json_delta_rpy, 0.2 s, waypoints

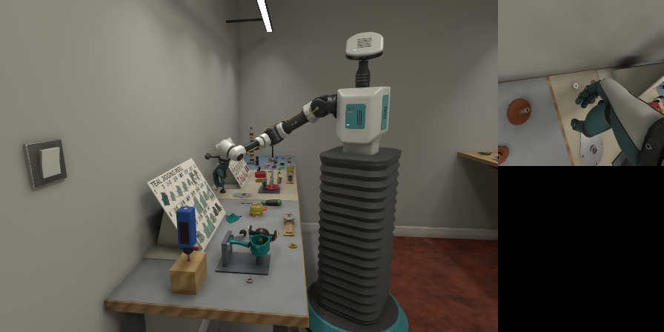R 326 -635 870, 3 18 -98, -32 -93 -18, 30, tips 15 24 125, 24 69 126, 6 69 126, -10 40 66, -21 39 60. Base. Camera 1403 432 1300, -76 -61 -21, -62 78 -2

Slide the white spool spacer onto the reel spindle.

{"arm": {"position": {"x": -17.3, "y": -34.4, "z": -0.4}, "rotation": {"roll": -9.7, "pitch": 2.2, "yaw": 1.0}, "thumb": {"thumb_x": 0.1, "thumb_y": -0.1, "thumb_z": 0.0}, "ring": {"ring_x": 0.0, "ring_y": 0.0, "ring_z": -0.5}, "little": {"little_x": 0.6, "little_y": 0.2, "little_z": -0.3}}}
